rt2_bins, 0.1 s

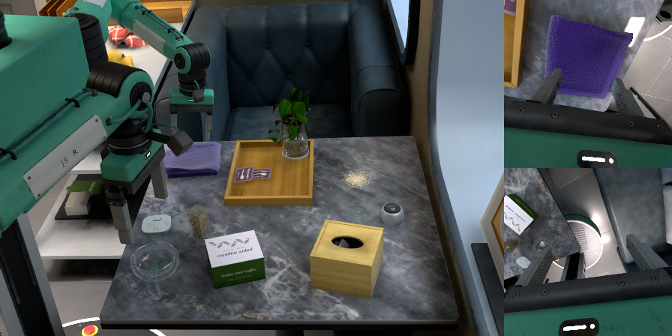R 448 -223 1091, 0 0 -100, 0 -100 0, 110. L 221 437 838, -10 -12 -99, -92 -37 14, 75. Camera 908 -956 1683, -30 79 -53, 95 31 -8

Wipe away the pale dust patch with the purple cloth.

0 128 128 128 128 128 128 0 128 128 121 131 126 125 82
